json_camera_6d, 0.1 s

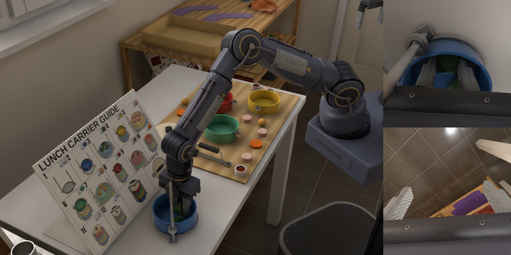R 717 -420 1692, 1 82 58, -88 28 -39, 110. L -33 232 1215, 1 82 57, 84 31 -45, 32. Base. Camera 918, -1 -82 -58
{"right": {"position": [0.717, -0.420, 1.692], "rotation": [0.481, 0.501, -0.720, -0.877, 0.284, -0.388], "gripper": 0.110}, "left": {"position": [-0.033, 0.232, 1.215], "rotation": [0.546, -0.485, 0.683, 0.837, 0.308, -0.451], "gripper": 0.032}, "base": [0.000, 0.000, 0.000]}

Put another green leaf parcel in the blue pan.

{"right": {"position": [0.717, -0.420, 1.692], "rotation": [0.481, 0.501, -0.720, -0.877, 0.284, -0.388], "gripper": 0.110}, "left": {"position": [-0.033, 0.233, 1.216], "rotation": [0.546, -0.486, 0.682, 0.838, 0.306, -0.452], "gripper": 0.050}, "base": [0.000, 0.000, 0.000]}
